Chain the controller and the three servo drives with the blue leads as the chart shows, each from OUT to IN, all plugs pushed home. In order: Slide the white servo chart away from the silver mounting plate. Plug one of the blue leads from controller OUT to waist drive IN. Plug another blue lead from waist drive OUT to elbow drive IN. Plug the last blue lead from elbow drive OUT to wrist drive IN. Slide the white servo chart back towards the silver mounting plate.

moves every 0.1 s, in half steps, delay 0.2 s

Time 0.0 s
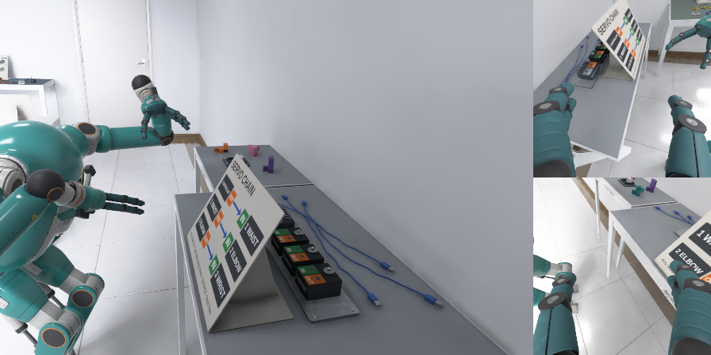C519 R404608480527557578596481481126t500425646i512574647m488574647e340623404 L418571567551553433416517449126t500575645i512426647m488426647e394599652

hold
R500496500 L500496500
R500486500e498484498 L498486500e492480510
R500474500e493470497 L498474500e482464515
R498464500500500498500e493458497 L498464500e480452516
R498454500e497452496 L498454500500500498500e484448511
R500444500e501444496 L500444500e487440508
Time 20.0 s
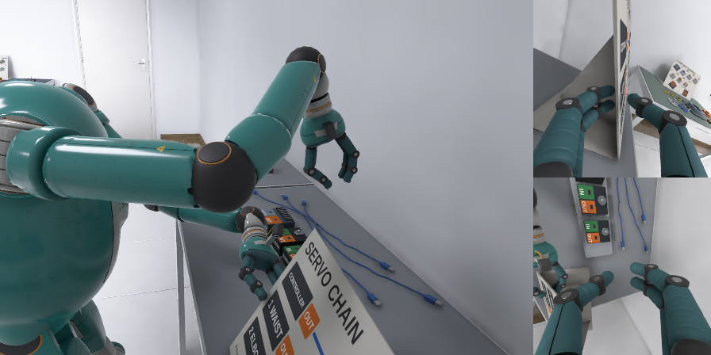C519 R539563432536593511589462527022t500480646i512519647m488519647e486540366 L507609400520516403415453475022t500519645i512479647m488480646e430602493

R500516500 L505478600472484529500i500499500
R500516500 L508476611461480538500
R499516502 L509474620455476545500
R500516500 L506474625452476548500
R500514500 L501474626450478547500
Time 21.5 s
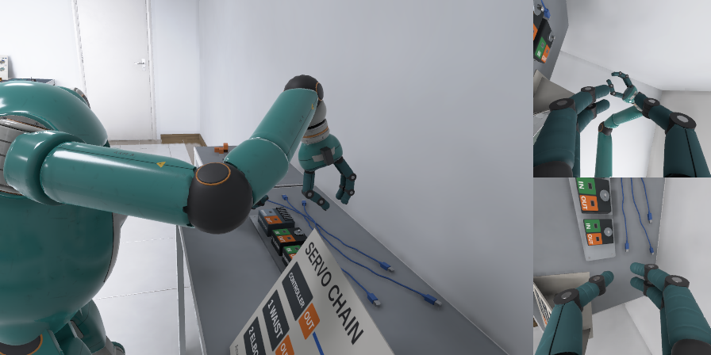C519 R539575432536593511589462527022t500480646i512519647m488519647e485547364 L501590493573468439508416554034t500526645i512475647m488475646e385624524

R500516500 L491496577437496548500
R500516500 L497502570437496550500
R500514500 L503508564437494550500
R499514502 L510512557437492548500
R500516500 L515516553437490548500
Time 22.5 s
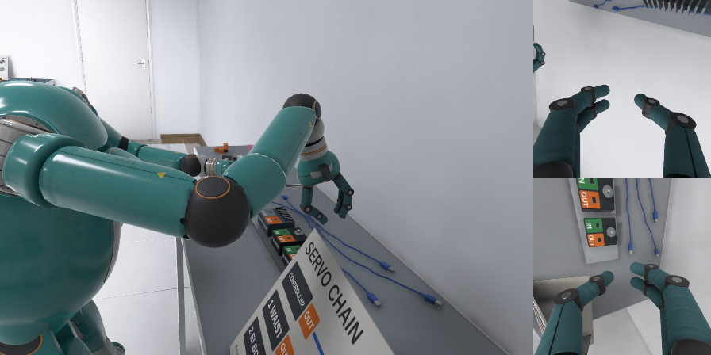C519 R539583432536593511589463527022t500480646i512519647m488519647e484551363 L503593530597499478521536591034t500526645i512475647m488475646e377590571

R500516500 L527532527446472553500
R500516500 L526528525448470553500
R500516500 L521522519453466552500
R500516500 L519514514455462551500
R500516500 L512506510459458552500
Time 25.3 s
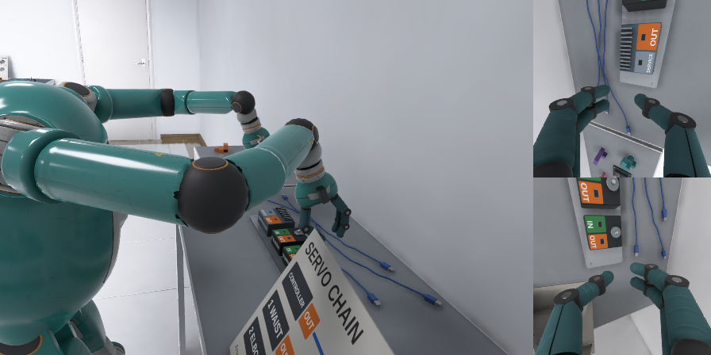C519 R539594432536593510589462527022t500480646i512519647m488519647e484542360 L506594540536592511411538474034t500526645i512475647m488475646e420550569

hold
hold
hold
B503501500
B513502499
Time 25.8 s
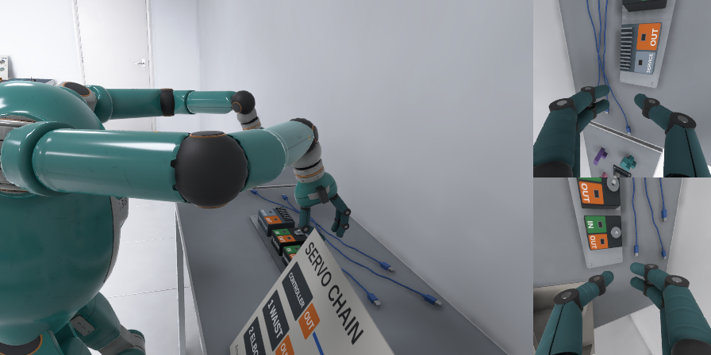C519 R539594432536593511589462527022t500480646i512519647m488519647e483535360 L506594540536592511411538474034t500526645i512475647m488475646e420550569

B526504499
R508506502499500502500 B540507498
B551509498
B558509498
R503500503 B561510498
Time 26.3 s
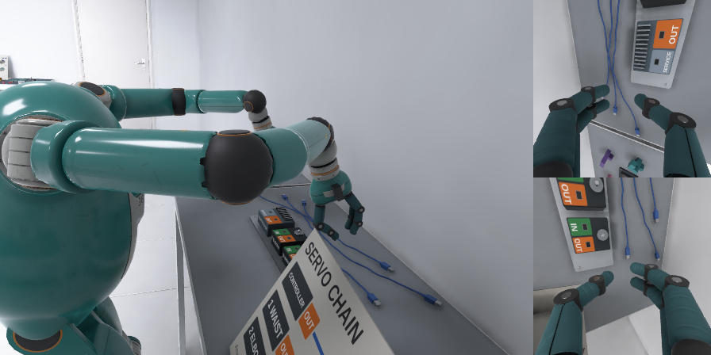C519 R550594437536593511589462526022t500480646i512519647m488519647e492535364 L518594545537592511411538474034t500526645i512475647m488475646e429550573

B560510497
B556509497
L498500499 B549508498
B539506498
B526504499
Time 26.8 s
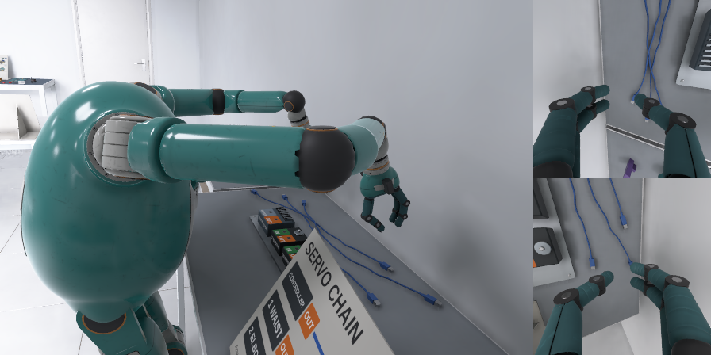C519 R579595450536593510589463526022t500480646i512519647m488519647e520535377 L548594558537593510411538475034t500526645i512475647m488475646e459550587

B512502500
hold
hold
hold
hold
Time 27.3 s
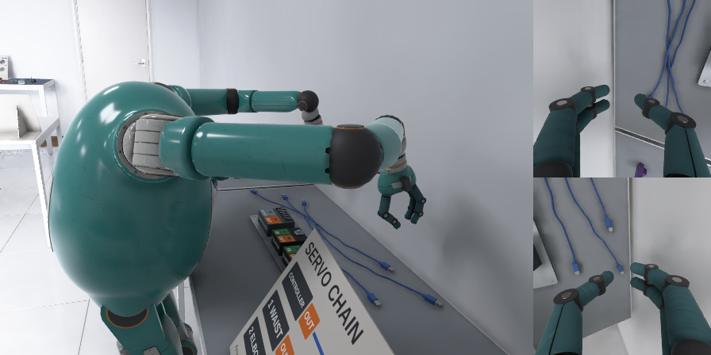C519 R587594454536593510589463525022t500480646i512519647m488519647e531535382 L556594562537592510411538475034t500526645i512475647m488475646e471550592

hold
hold
hold
hold
R500500500
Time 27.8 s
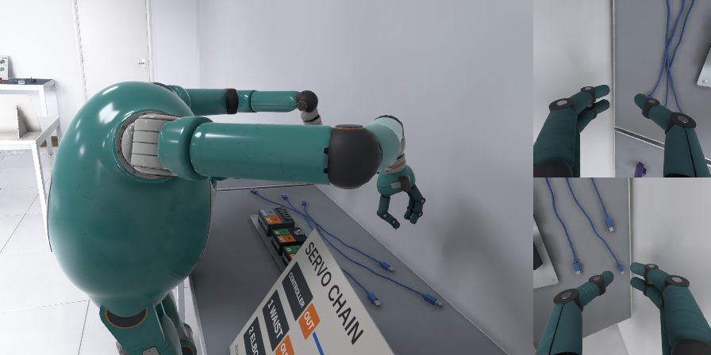C519 R587594454536593510589463525022t500480646i512519647m488519647e531535382 L556594562537592510411538475034t500526645i512475647m488475646e470550592

Rt500498500i500502500m500502500 Lt500498500i500503500m500502500
R503508497499498502500t500489500i500511500m500511500 L496510505499502502500t500495500i500505500m500504500
R507522490497494503500t500481500i500519500m500519500 L490522512501506504500i500505500m500504500
R516544482493488508500t500476500i500525500m500525500 L485542523501510511500t500496500i500504500m500504500
R523562471490484512500t500474500i500527500m500527500 L478562533502516515500t500497499i500503499
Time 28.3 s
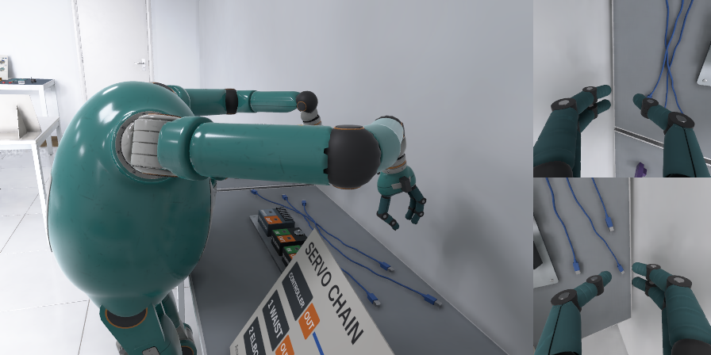C519 R588595453535593510589463527034t500474646i512525647m488525647e531535382 L556596563536593510410537476028t500523645i512478647m488477646e470550592

R530582463489480516500 L471582544501520519500t500499500i500501500m500501500
R533594458487476517500i500511499m500511499 L465594550502524523500t500497499i500503499m500502499
R533590459489476516500 L468590547502524523500t500500501i500500501m500501500
R529578465490480514500 L471580542503522520500t500498500i500502500m500502500
R522558473491484510500 L478558531502516515500t500501501i500499501m500500501
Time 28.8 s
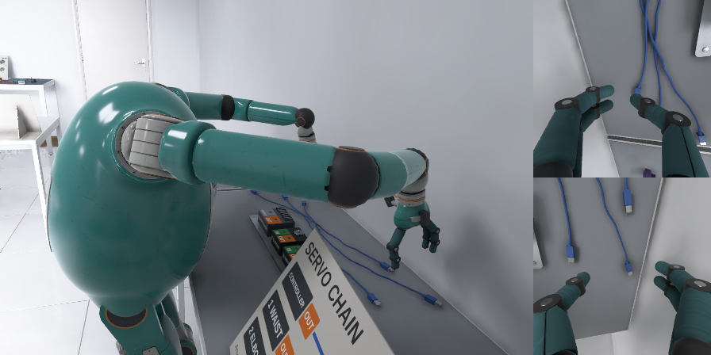C519 R594615444521598506587479545092t500445646i512554647m488554647e532544385 L548615573521597506403522493021t500519645i512482646m488480646e466556594

R513540483494490507500 L484540520501510511500i500499500
R507520492 L493518510i500499500
R501508496500498500500
R500500500 L501500498
hold
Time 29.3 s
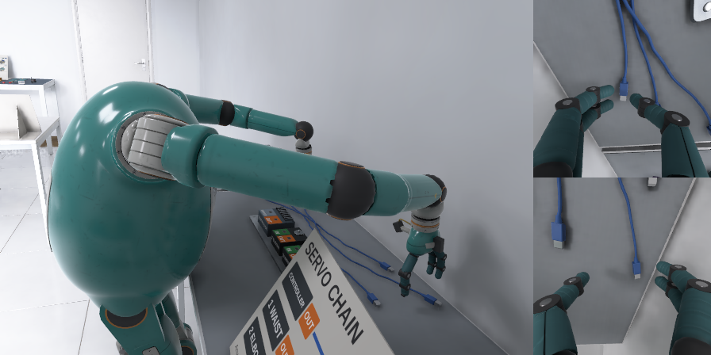C519 R598627439513599503583487554094t500444646i512555647m488555647e534552391 L544627579512599505401512503022t500520646i512481647m488481647e465561594

hold
hold
hold
R503512497498498506500
R509526492497494512500
R512542489495492517500
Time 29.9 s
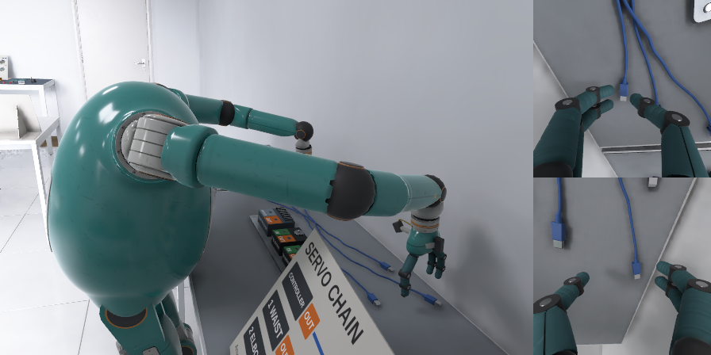C519 R598627438513599503582487555094t500444646i512555647m488555647e534552391 L544627579513599506401512503022t500520646i512481647m488481647e465561594

R514546487495492517500
R509542492497494512500
R501530496498496506500
R492516491
R485506487e498492470
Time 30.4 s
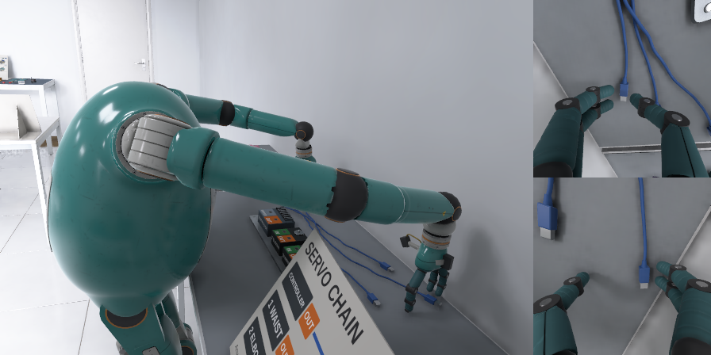C519 R600638436500600500580500560094t500444646i512555647m488555647e535559403 L544627579512599506401512503022t500520646i512481647m488481647e465561594

R476502481e496486451
R469500477e491486443
R471498477
R479490486
R491476495
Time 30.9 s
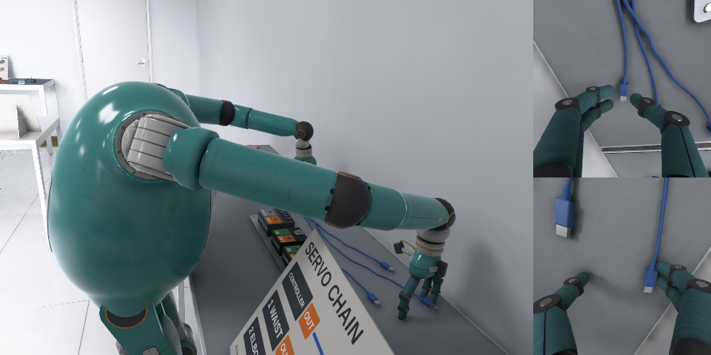C519 R594639431500600500579500561094t500444646i512555646m488555646e534558396 L544627579513599506401512503022t500520646i512481647m488481647e465561594

R502458501
R505456504
R503464503
R499480502
R500492500
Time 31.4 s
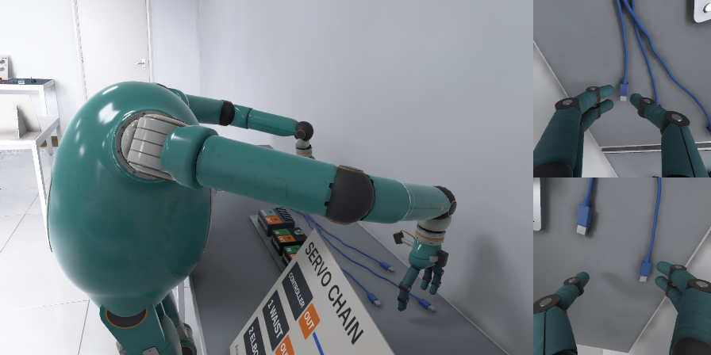C519 R593631431500600500579500561094t500444646i512555646m488555646e533554390 L544627579513599506401512503022t500520646i512481647m488481647e465561594

hold
hold
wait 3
R505502504500504500500t500509500i500491500m500491500 L499506502499500502500
R512502508500508500500t500513500i500488500m500488500 L501512502496500505500
R521504514500512500500i500488500m500488500 L502522501495500511500
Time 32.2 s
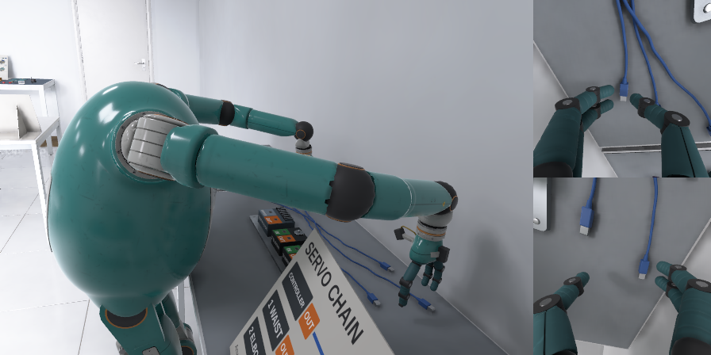C519 R593629431500600500580500560093t500445646i512555646m488555646e533553390 L544627579512599506401512503022t500520646i512481647m488481647e465561594

R528504519500516500500i500488500m500488500 L504528501494500515500
R529510521500516500500i500488500m500488500 L504530501494500513500
R528516519500516500500t500503499i500488500m500488500 L503528503497500512500
R521526514499512498500t500506499i500488500m500488500 L501522502
R512534510499508498500t500511500i500488500m500488500 L500518500499500502500
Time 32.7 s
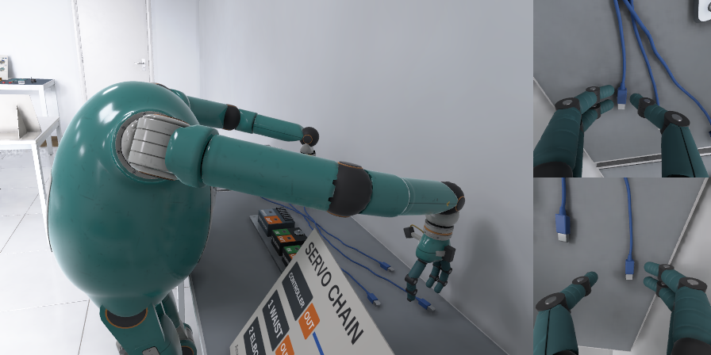C519 R600631435499600500587500550062t500457646i512536647m488536647e535555400 L545634579502600500400502503022t500520646i512481647m488481647e470564590

R505538504t500512500i500488500m500488500 L500516500
R502534501t500512500i500495500m500495500 L500516500
R502524501t500512500i500495500m500495500 L500512500
R502514501t500503499i500497499m500497499 L500512500
R502510501t500513496i500488497m500488497
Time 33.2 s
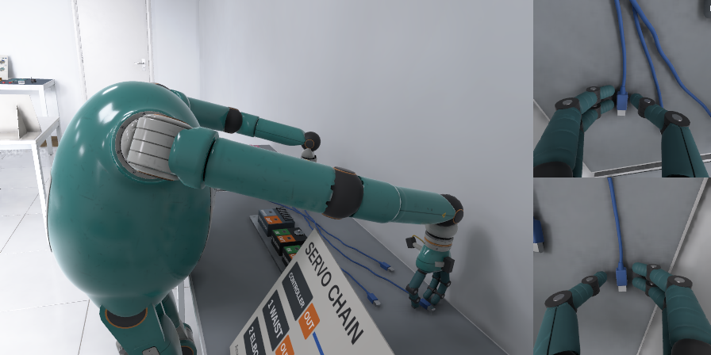C519 R602639437500600500589500545033t500472645i512522647m488522647e535561409 L545637579500600500400500503022t500520646i512482646m488481647e471566587

Rt500525490i500479492m500479492
Rt500531486i500477490m500477490 Lt500501500
R503506503t500522490i500484493m500484493
Rt500515495i500488496m500489496 L498512499i500499501
Rt500508498i500493499m500493499 Li500498501
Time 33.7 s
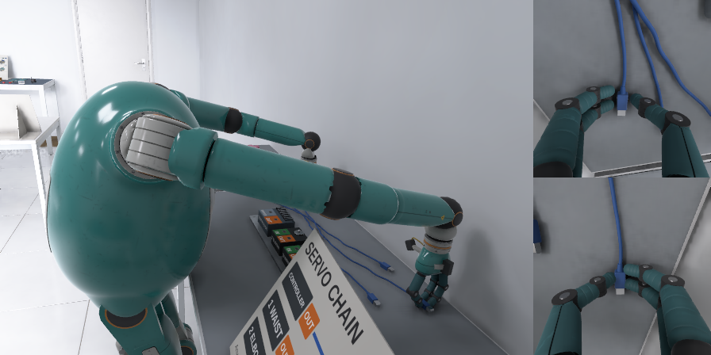C519 R602640436500600499589500545009t500484641i512510643m488510643e535562411 L545637579500600500400500503022t500520645i512482646m488481646e472566587

Rt500502501i500498501m500498501
Rt500498502i500501501m500501501
Rt500497502i500502501m500503501
Rt500496502i500503501
Rt500497501i500501500 Lt500497500i500502501m500503500
Rt500503500i500496499m500496499 Lt500496500i500504500m500504500
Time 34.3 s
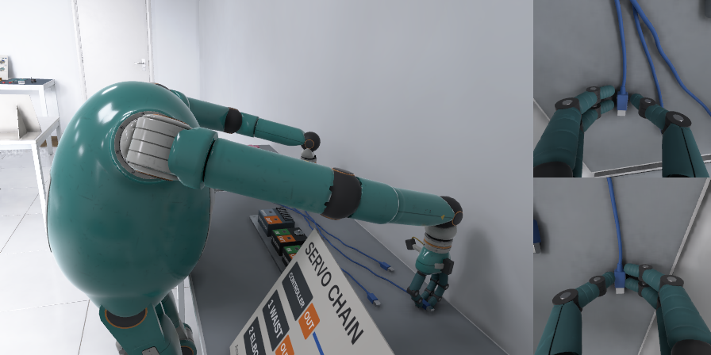C519 R602640437500600500589500545012t500482643i512511645m488511645e535562411 L545637579501600500400501503022t500520645i512482646m488481646e472566587

Rt500509497i500491497m500491497
Rt500512496i500489496m500489496 Lt500495500i500505500m500505500
Rt500513495i500488496m500489496 Lt500495500m500505500
Rt500513495 Lt500494500m500505500
Rm500489496 Lt500493499i500506499m500505500
Rt500514495 Lt500493499i500507499m500505500
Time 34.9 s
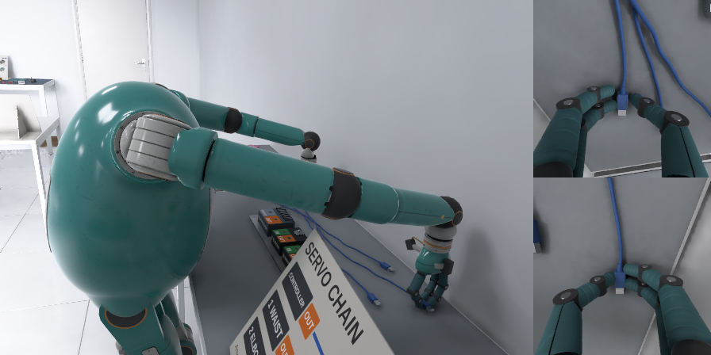C519 R602640437500600499589500545009t500483643i512510644m488509644e535562411 L545637579501600500400501503018t500519646i512482647m488486647e471566587

Lt500498499i500506500m500501500
Li500505500m500500499
Li500505500
Li500502500
Lt500491497i500505498m500506498
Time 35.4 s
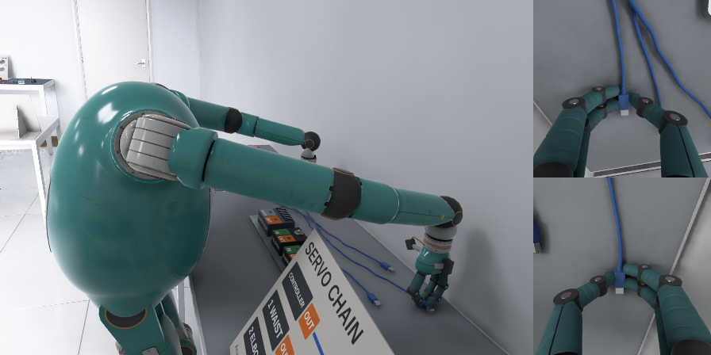C519 R602640437500600500589500545009t500483643i512510645m488509645e535562410 L544637579500600500400500503012t500518646i512489647m488489647e472566587

Lt500484494i500509496m500511496
R502504501 Lt500478490i500514493m500515494
R502502501 Li500512494
Lt500481492i500512495
Lt500481492
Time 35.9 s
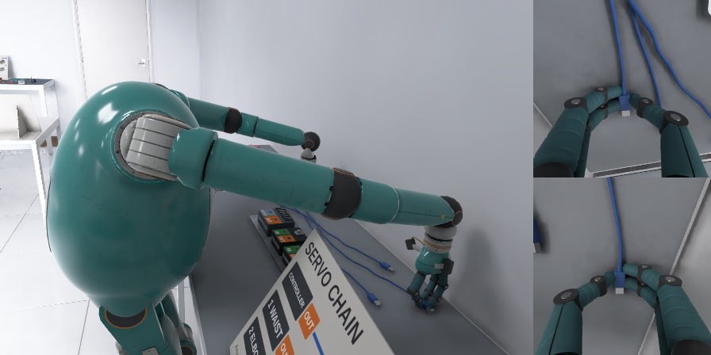C519 R602640437500600499589500546009t500483643i512510645m488509645e535562410 L544638579500600500400500503008t500517645i512492646m488492646e472566587

hold
Rt500509497i500492497m500493497
hold
R500502500
Rt500509497
hold
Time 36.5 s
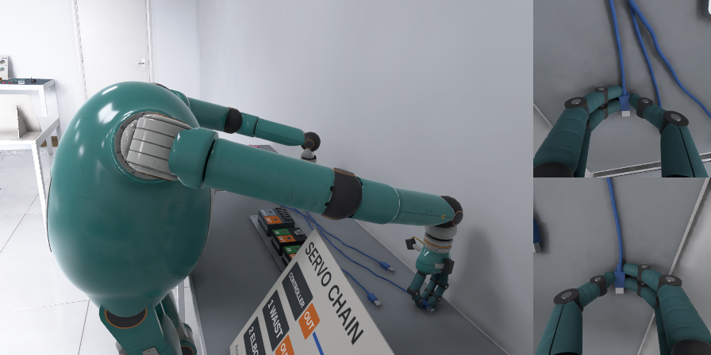C519 R602639437501600500589500546010t500483644i512510645m488509645e535561410 L544638579500600500400500503008t500517645i512492645m488492646e471566587

hold
hold
R501504502
R501506502
Rt500511496i500491497m500492497
hold
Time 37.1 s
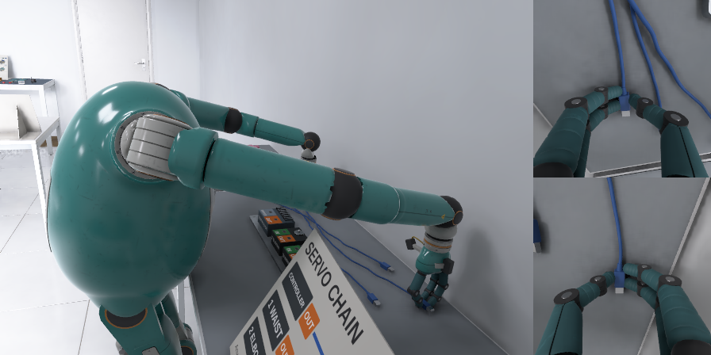C519 R602639436501600500589500545010t500482644i512510645m488509645e535561410 L544638579500600500400500503008t500517645i512492645m488492646e471566587

Rt500513495i500489496m500490496
Rt500515494i500488495m500489495
Rt500508498i500494498m500494498
Rt500499500i500501500m500501500
Rt500498500i500502500m500502500
Rt500497500i500503500m500503500
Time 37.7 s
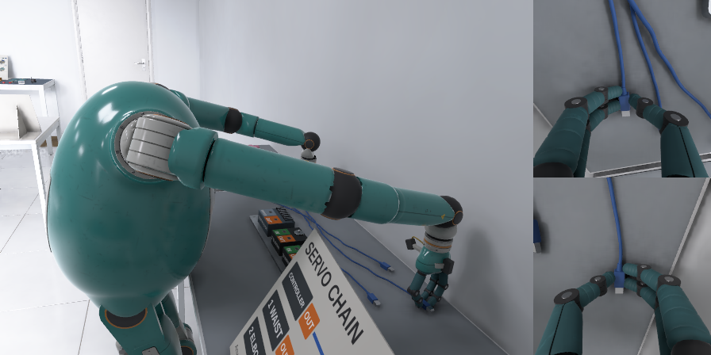C519 R602639437500600500589500546009t500483644i512509645m488509645e535562410 L544638579500600500400500503008t500517645i512492645m488492646e472566587

Ri500502500
Rm500501500
R500502500
R500498500
R502488501t500498501
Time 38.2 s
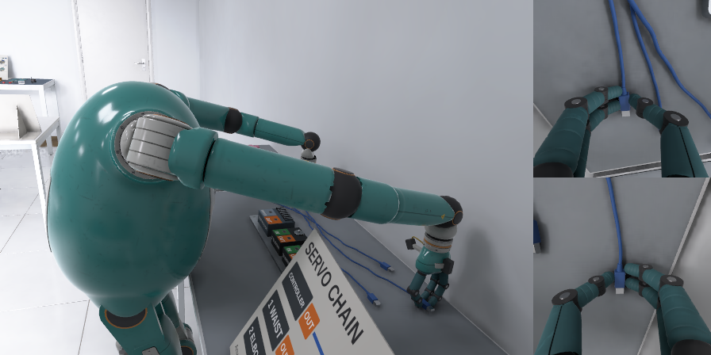C519 R602639437501600500589500546013t500481644i512511645m488512645e535562410 L544638579500600500400500503008t500517645i512492645m488492646e472566587

R502470501t500500501i500503500m500502500
R502454501t500501501i500506501m500506501
R502442501i500506501
R500440500m500505501e505460483
R500442500e504460487
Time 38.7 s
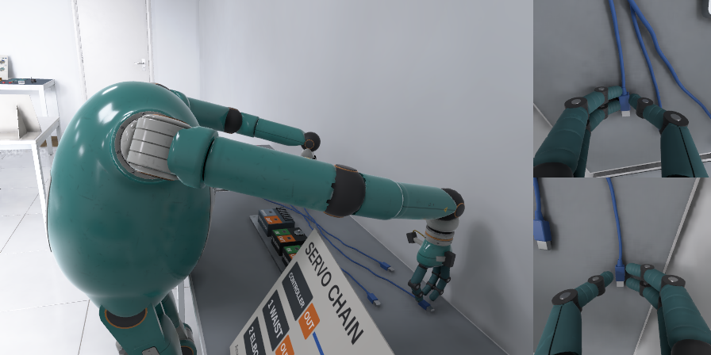C519 R602633437501600500589500546017t500480645i512514646m488514646e536558407 L544638579500600500400500503008t500517645i512492645m488492646e472566587

R500454500e503470490
R501468502i500501500
R502482501
hold
hold
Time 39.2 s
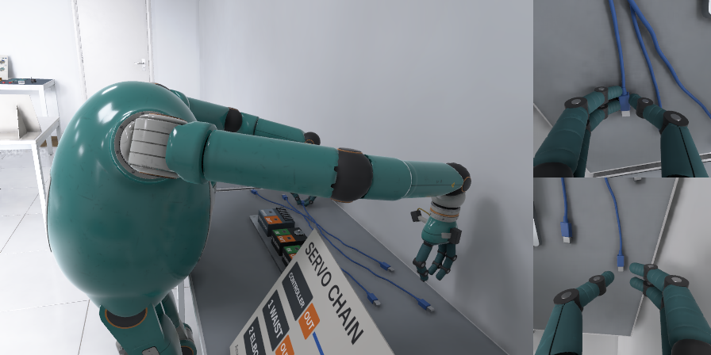C519 R602620437501600500589500545021t500480645i512518646m488518646e536550403 L544638579500600500400500503008t500517645i512492645m488492646e472566587

hold
hold
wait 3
R500512500
R500526500500502500500
R500546500499504502500
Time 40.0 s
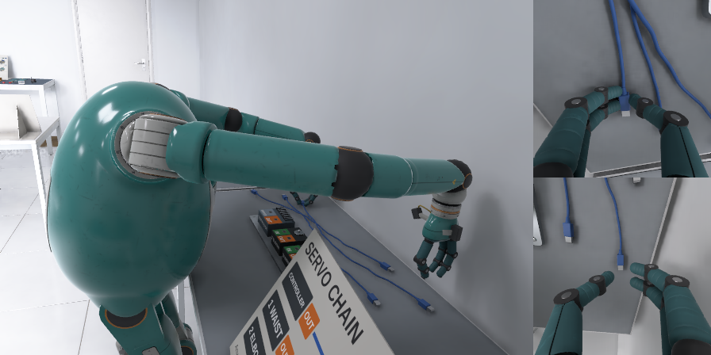C519 R602619437501600500589500545021t500480645i512519646m488518646e536549403 L544638579500600500400500503008t500517645i512492645m488492646e472566587

R500560500501506502500
R500566500502506501500
R501562498500506500500
R500552500
R500540500
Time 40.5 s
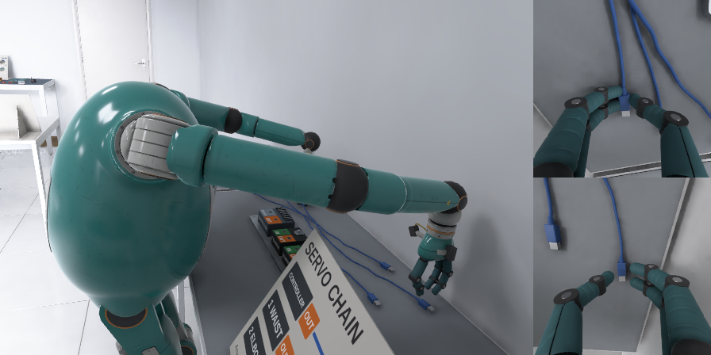C519 R601632436500600500591500542021t500480645i512519646m488518646e536556406 L544638579500600500400500503008t500517645i512492645m488492646e472566587

R502526501
R502516501
hold
hold
Rt500499500m500501500
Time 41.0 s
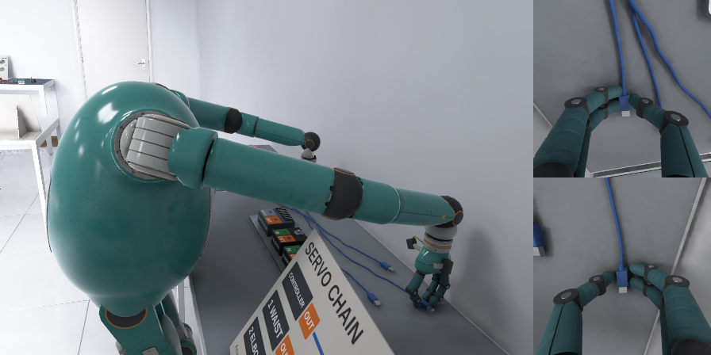C519 R601639436500600500591500541021t500480645i512519646m488518646e535561409 L544638579500600500400500503008t500517645i512492645m488492646e472566587

hold
Rt500499501
Rm500502501
Rm500501501
Rt500503499i500497499m500497499
Rt500505498i500496499m500496499
Rt500504499m500497499
R502508501t500504499m500497500
Rt500509497i500494498m500493498
Rt500515494i500489496m500488496
Rt500515494i500489496m500487496
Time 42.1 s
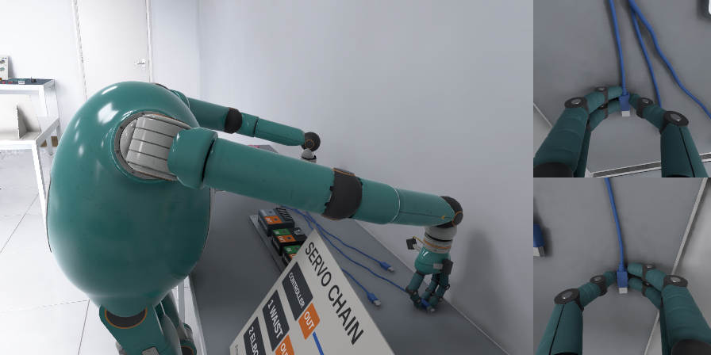C519 R601639436500600500591500541016t500483644i512515645m488516646e535561409 L544638579500600500400500503008t500517645i512492645m488492646e472566587

Ri500488496m500487496
hold
Ri500488496
Rm500487495
Rt500513494
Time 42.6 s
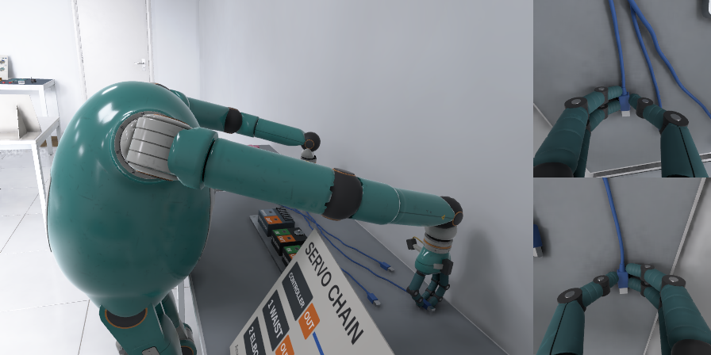C519 R602639436500600500591500541009t500487643i512513645m488514645e535561409 L544638579500600500400500503008t500517645i512492645m488492646e472566587

R498506499
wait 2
R498504499
R498500499
hold
Rt500511496i500490496m500490497
Rt500508497i500492497m500492497
hold
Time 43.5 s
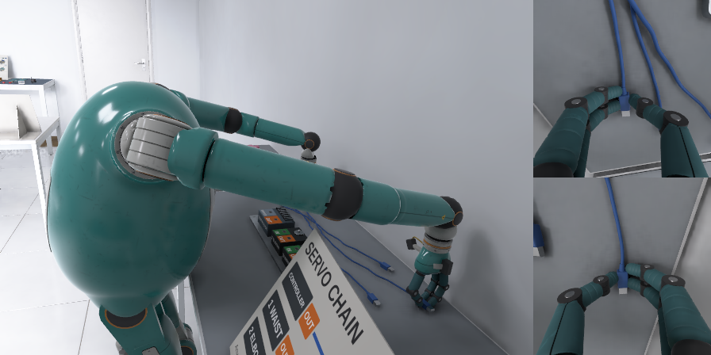C519 R601639436500600500591500541009t500487643i512513645m488513645e535561409 L544638579500600500400500503008t500517645i512492645m488492646e472566587

Rm500492497
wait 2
R502496501 L504504499
R501488502 L504496499
R499474504 L505480497
R493460508501502496500 L504462495501498498500t500484493i500510495m500511495e497474510
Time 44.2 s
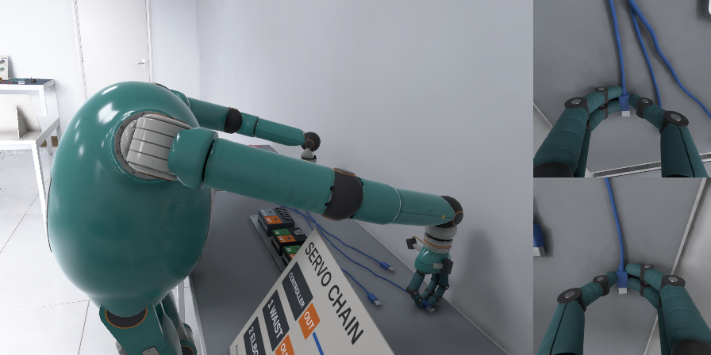C519 R601639436500600500591500541010t500486644i512513645m488513645e535561409 L544638579500600500400500503008t500517645i512492645m488492646e472566587

R488446521502502492500 L507448483500494494500t500487495i500508496m500509496
R478440533505504491500e500456456 L511440470500492492500
R471434550506506487500e498450458 L522434454502488486500
R466432561507506483500 L529432442503484482500
R459434569507506481500 L533434430502484480500
